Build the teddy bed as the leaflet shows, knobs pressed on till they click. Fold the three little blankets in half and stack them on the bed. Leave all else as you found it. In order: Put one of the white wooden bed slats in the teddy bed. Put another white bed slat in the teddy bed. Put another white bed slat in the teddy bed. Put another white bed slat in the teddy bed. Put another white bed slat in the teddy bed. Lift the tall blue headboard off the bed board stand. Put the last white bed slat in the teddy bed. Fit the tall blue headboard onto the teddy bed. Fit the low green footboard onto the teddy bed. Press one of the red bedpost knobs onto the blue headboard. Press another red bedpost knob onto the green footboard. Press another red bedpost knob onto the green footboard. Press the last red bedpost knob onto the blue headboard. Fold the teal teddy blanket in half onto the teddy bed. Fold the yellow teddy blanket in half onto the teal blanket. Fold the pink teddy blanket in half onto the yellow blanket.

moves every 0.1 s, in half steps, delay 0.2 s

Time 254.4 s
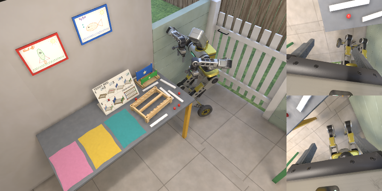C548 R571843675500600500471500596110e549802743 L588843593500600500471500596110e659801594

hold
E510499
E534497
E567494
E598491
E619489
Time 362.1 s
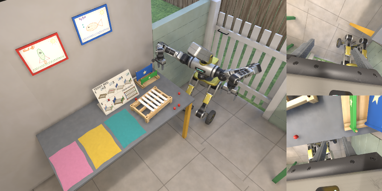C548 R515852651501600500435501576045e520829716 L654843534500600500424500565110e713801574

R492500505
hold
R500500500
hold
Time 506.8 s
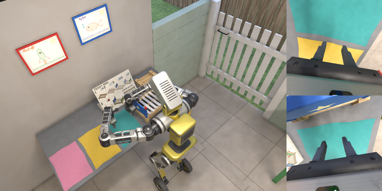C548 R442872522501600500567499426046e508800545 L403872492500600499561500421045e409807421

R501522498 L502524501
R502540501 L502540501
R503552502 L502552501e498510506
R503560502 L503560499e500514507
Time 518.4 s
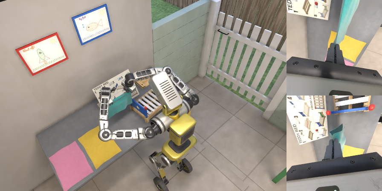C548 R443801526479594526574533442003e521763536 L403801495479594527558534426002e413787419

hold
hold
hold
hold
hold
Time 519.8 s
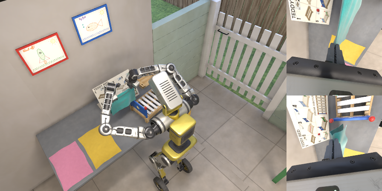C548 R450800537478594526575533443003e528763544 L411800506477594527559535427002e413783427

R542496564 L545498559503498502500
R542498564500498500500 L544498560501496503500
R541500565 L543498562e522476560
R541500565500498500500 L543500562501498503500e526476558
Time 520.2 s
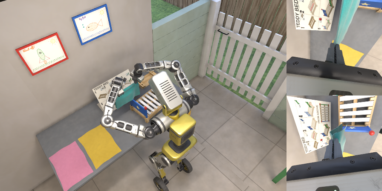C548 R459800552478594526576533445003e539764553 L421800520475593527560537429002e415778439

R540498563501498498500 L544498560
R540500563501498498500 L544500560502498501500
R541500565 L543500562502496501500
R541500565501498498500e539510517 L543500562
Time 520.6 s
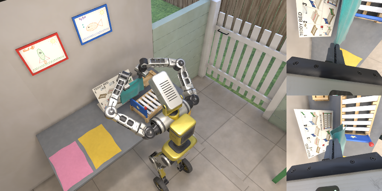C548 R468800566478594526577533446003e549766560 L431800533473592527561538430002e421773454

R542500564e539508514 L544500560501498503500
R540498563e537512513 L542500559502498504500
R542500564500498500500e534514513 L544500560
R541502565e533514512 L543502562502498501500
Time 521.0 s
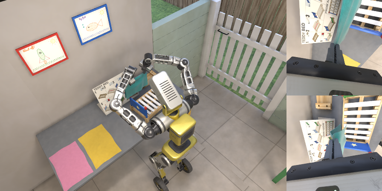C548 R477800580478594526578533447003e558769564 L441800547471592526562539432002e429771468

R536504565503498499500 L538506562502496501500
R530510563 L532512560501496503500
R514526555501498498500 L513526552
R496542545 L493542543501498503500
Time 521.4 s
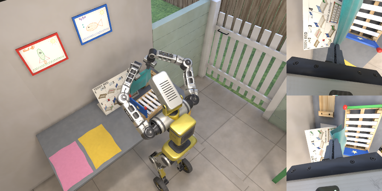C548 R486800595478594526579533449003e564772567 L450801561470592526563540433002e440771481

R481548536 L478550533499498504500
R476552529503502499500 L475552527499498504500e504522515
R477552523 L478552522499498504500
R483552518501500498500 L481552518
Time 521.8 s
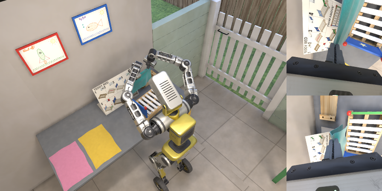C548 R484810605478594526580532449003e563777570 L448810570467591525563541434002e447776489

R488550514e494516506 L485550512501500503500
R493548507e499512504 L491548506498500503500
R496546502503500499500 L496546502498498503500
R499546502 L499548502
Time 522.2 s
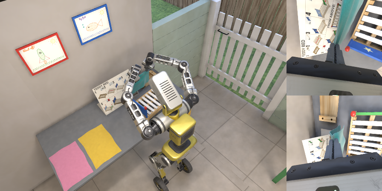C548 R481821608479594527580532449003e560782571 L445821574465590524562542434002e446781491

R501548503 L498546499499498502500
R500548500 L498546499
R500546500 L500546500499500502500
R500548500501502498500 L500548500499500502500e497516505
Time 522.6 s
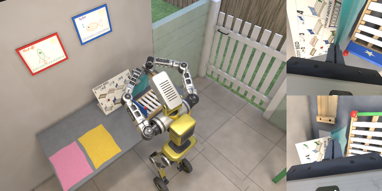C548 R480832609479594528580533449003e561786573 L444832574463590523563542434002e445786492

R503548499 L499548497499498502500e498514506
R504546498 L502546497499498502500
R510538492 L508538491
R514528486502500501500 L513530484499500502500
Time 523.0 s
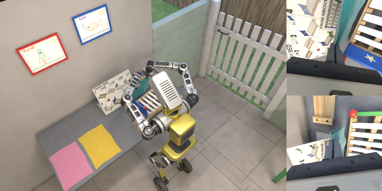C548 R480842608480594528580532449003e561790574 L444843574462590522563542435002e444790493

R518518481503500502500 L516518479499500504500
R520512480 L520508477502500504500
R522506478502500501500e527494499 L523502477
R523502477503500502500e530492498 L521500476502498501500
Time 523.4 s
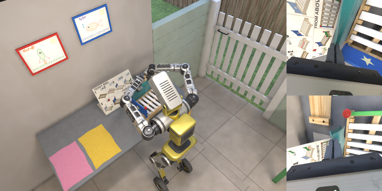C548 R484848605479593530579534449003e565793575 L448848571460589522562544434002e442792493

R523498477e530494498 L521500476502498504500
R523500477502500501500 L520500477
R522500478502500501500 L520502477501500503500
R522500478502500501500 L521500476502500501500
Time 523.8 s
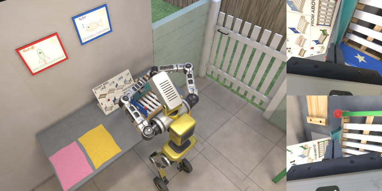C548 R489849600478592531579536450003e572792575 L453849565458588524561546436002e440790491

R523500477502500501500 L523500477502500501500
R523500477503500502500 L522500478501500503500e501488496
R522500478 L520500477501500503500e502486497
R522500478502500501500 L521500476502500501500
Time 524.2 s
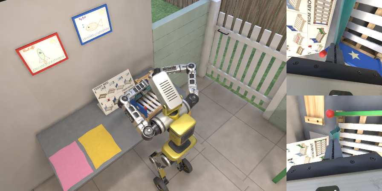C548 R494849594476591533578538450003e578792574 L457849560457587525561548436002e439789489

R519500482502500501500 L518500481502500501500
R514500486502500501500 L513500484501500503500
R507500493
L501500498
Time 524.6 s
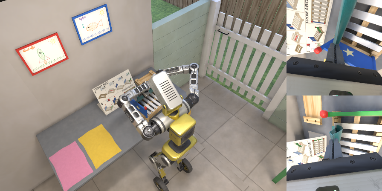C548 R498849590475591534578540451003e583792574 L462849556456586526560549437002e439787489

hold
hold
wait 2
R505506496 L503506495502500501500
R510512492502500501500 L508512491503500502500
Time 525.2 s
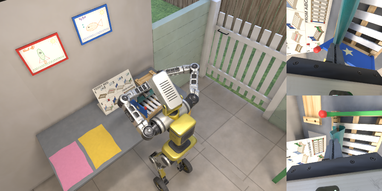C548 R498849589475591534578540451003e584792573 L462849555456586526560550437002e439786489

R514516490503500502500 L512516489503500502500
R515518488 L513518487502500504500
R513518487502500501500 L513518487504498505500
R513520487503500502500 L513518487
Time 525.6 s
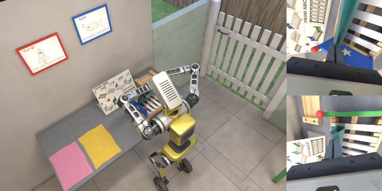C548 R500851588474590535577541452003e586794573 L464851554455585528559551438002e439787489

R515520488503500502500 L513518487503500502500
R515518488 L513518487504500505500
R513518487502500501500e514502497 L513520487504500505500
R515520488503500502500 L513520487
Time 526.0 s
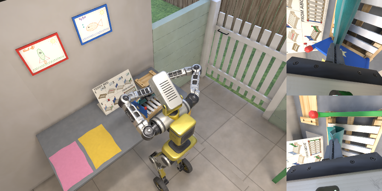C548 R503855585473589537576543452003e589796573 L467855551453583530558555439002e440788490

R515518488503500502500 L513518487503500502500
R513518487 L513518487504500505500
R513520487503500502500 L511518488504500505500
R515520488 L511518488e512502508
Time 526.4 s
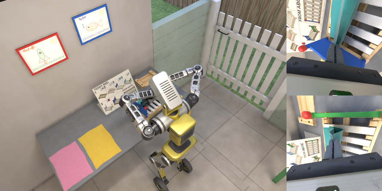C548 R506859582471588538576545453003e592797572 L470859548451581532556558441002e442790492

R512518489501500503500 L513518487503500502500
R511516491501500503500 L512518489
R511516491503500502500 L509516489501498503500
R509516489 L509516489501498503500
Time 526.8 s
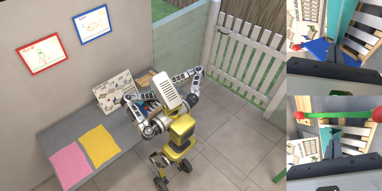C548 R509864580469587539575547454003e595800572 L473863545449579535555561443002e444791494

R509516489502500501500 L509516489502500501500
R510516492502500501500 L508516491
R510516492503500502500 L508516491502500501500
R508516491 L508516491
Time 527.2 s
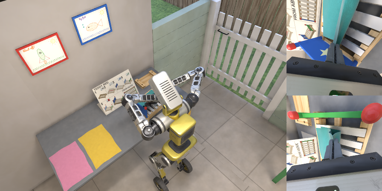C548 R512867577468586541574549455003e597802571 L475867543447577535554562443002e446793495

R508516491502500501500 L509516489501500503500
R508516491502500501500 L507516490
R508516491502500501500 L507516490502500501500
R508514491502500501500 L508514491
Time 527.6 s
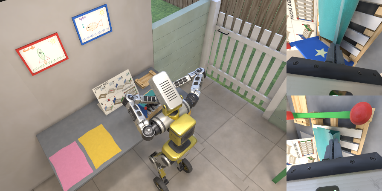C548 R513871575467584542574551456003e598804571 L477871541447577536553563444002e448795497

R510512492503500502500 L508514491
R510512492 L508514491
R507512493 L507512493
R507514493502502501500e508516496 L506512492e505504503
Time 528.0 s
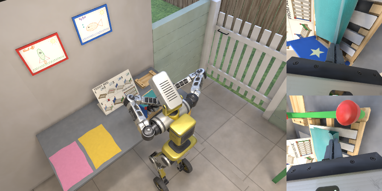C548 R515874573466583544573553456003e600806570 L479874539446576536553564444002e449798498

R507514493e509518497 L507514490
R507512493502500501500e509512497 L508512491
R507510493502500501500e508514496 L507512493
R506510494502500501500e509512497 L504510493
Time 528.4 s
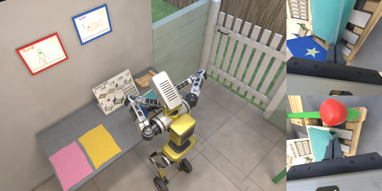C548 R517877572465583544572554457003e601809570 L481877537447576537553564444002e450799499

R504506498e507508497 L502506497
hold
hold
hold
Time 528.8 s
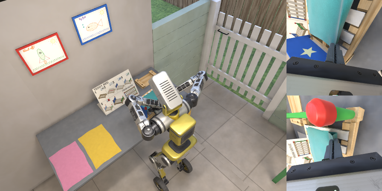C548 R518879571464582545572555457003e602812569 L482879536447576536553564444002e451801500

R500500500500500500520 L500500500500500500520
hold
hold
hold
hold
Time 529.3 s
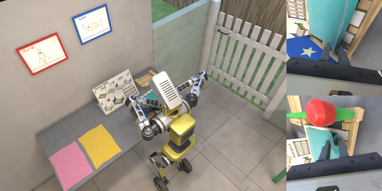C548 R518879571465582545572555457023e602812569 L482879536447576536553564444022e451801500

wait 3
R501496498497500498500 L503492495
R506492494493500496500 L509484489
R509486489491500492500 L512478486
R511480488489500488500 L514476486498500499500
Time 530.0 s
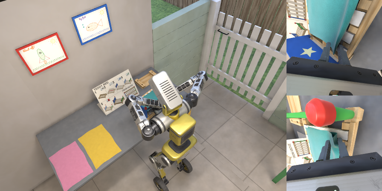C548 R518879570465583544572554457023e602812569 L482878536447576536553564444022e451800500

R513476487486500486500 L513474487
R513474487484500484500 L511472488498500499500
R512464489484500484500 L508460491497500498500
R508454491484500487500 L507450493493500496500
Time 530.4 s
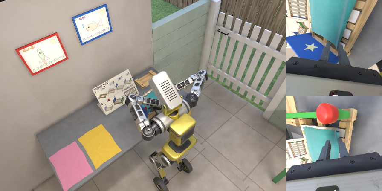C548 R521874568472589537576544452023e603809569 L485873533447577536553563444022e452798499

R504446493486500488500 L503442495493500493500
R503440495487500487500 L501438498494500494500
R502438497487500487500e488466504 L501438498494500491500
R501438498486500488500 L501440498492502487500
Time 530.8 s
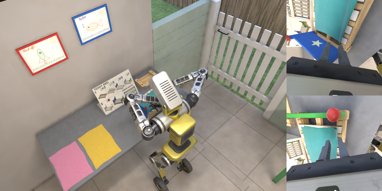C548 R523865566482595526580530448023e602804569 L487862531450580533556559441022e449792497

R500434500485500490500 L500438500491504482500
R500432500484500492500 L500438500491506474500e457482464
R500438500486500493500 L500446500491506474500e462486467
R500448500487500494500 L500456500493504478500e472492474
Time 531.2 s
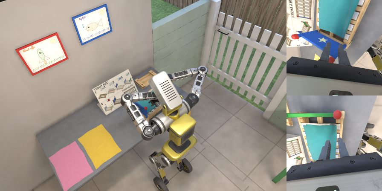C548 R523850565490598516583517446023e600798569 L487848531459586529560550437022e443787491

R500464500491500496500 L502470501496504485500
R500478500494500498500 L500482500497502491500
L499492502
R500498500
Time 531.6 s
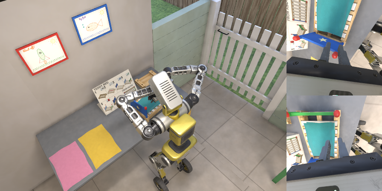C548 R523838565495600506583508445023e597794569 L487838531475593525564536432022e436785485

hold
hold
B500500502
B499500506
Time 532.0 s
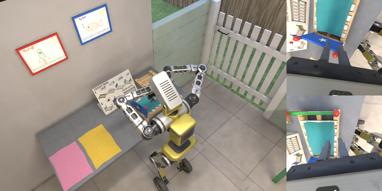C548 R523837565495600505583507445023e597793570 L487837531477594525565534432022e436785485

B499500513
B498500520
B498500527
B497500533
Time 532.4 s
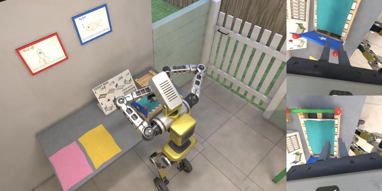C548 R521837564494600505585507447023e595793571 L485837529476594524567534434022e435785483

B497500539
B496500545
R497500500 L498500499 B495500550
B495500556
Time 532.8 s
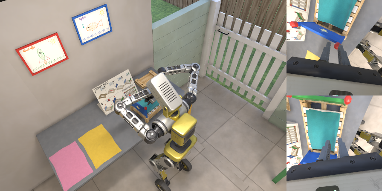C548 R510837561494600504590507457023e584793575 L479837522473594521574534442022e434785472

B495499561
B494499565
R500500500500498500500 B494500569
B493500572
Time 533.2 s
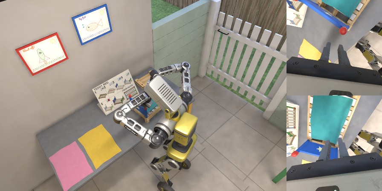C548 R493837554493600503596507474023e565793581 L469837510470594516583534456022e434785453

L499500498 B493500575
B493499578
B493499580
B493499581
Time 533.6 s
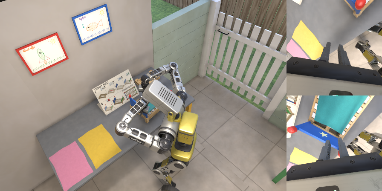C548 R474837540493600501600507497023e538793582 L461837491467594509591534476022e440785429

B493500582
B493500582
B493499582
B493499581
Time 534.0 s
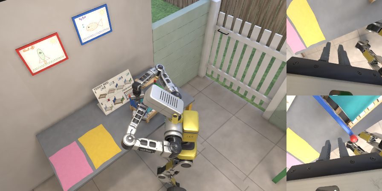C548 R458837520493600500597507522023e509793577 L457837470466594500594534500022e453785404

B493500579
B493500577
B493500574
B493499571
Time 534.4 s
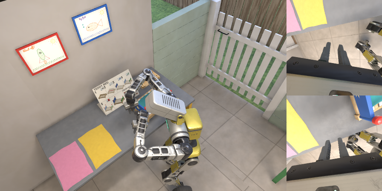C548 R447837497493600498589507546023e482793565 L459837448467594492591534523022e471785383

B494499568
B495500564
B495500559
B495500554
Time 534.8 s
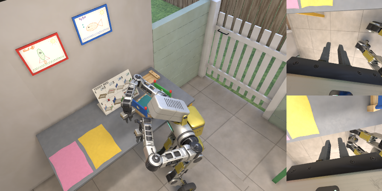C548 R442837475494600496576507564023e462793549 L465837430470594485584534542022e491785369

B495500548
B496500543
R499500502 B497500537
L499500502 B498500531
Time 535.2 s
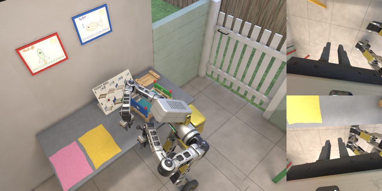C548 R442837458494600496565507576023e449793534 L472837418472594480576534555022e509785361

B498500524
B498500517
R501500503500502500500 B499500511
hold
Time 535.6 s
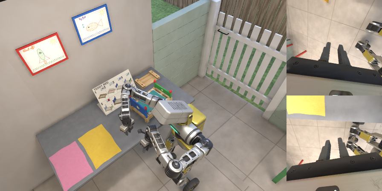C548 R443837449495600495558507581023e443793524 L476837412474594478571534562022e519785358

R500500500 B506500501
B517500500
B530500500
B541500500
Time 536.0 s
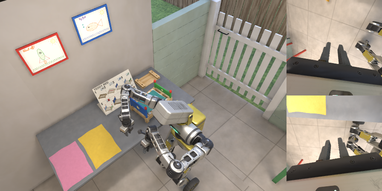C548 R443837448495600495558507581023e441793522 L476837410474594477570534563022e520785357

B550500500
B556500500
B561500500
B563500501
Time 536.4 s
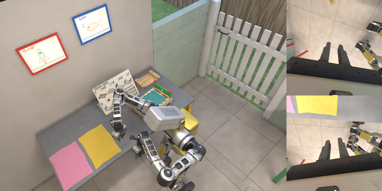C548 R427837436495600495558507581023e427793511 L460837398474594477570534563022e507785347

B562500501
B559500500
B554500500
B546500500
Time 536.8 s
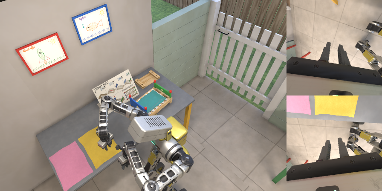C548 R404837418495600495558507581023e405793494 L438837381475594477570534563022e485785330

B537500500
B526500500
B514500500
hold
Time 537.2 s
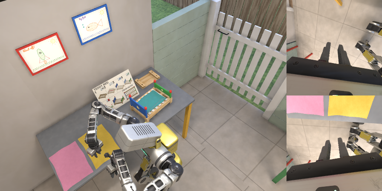C548 R389837407495600495558507581023e388793482 L422837369475594477570534563022e468785317

B500500495
B500500488
B501500481
B502500475
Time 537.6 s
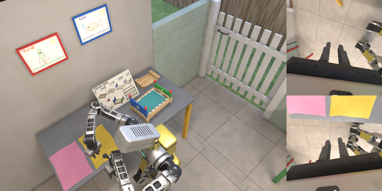C548 R388837407495600495558507581023e386793480 L420837369474594478571534562022e464785315

L499500502 B503500468
R499500502 L499500502 B504500462
R499500502 L499500502 B504500457
L499500502500502500500 B504499451
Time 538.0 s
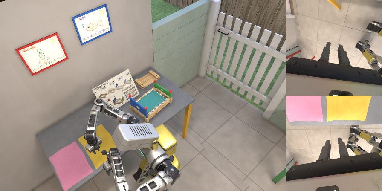C548 R387837416494600496565507576023e391793488 L416837375473594480576534556022e457785318

B505499446
B505500441
B505500437
B505500433
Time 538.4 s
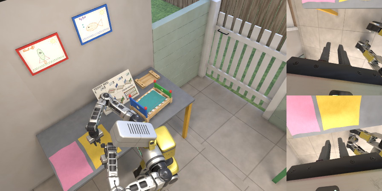C548 R387837432494600496576507564023e401793502 L409837388470594485584534543022e441785324

R501500502 B505500429
B506500425
B506499423
B506499421
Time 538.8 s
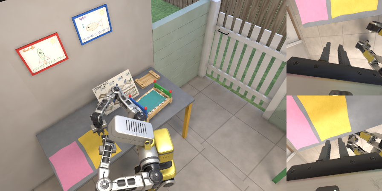C548 R391837453493600498588507547023e420793518 L404837405467594491591534524022e422785336

B506499420
B507500418
B507500418
B506500418
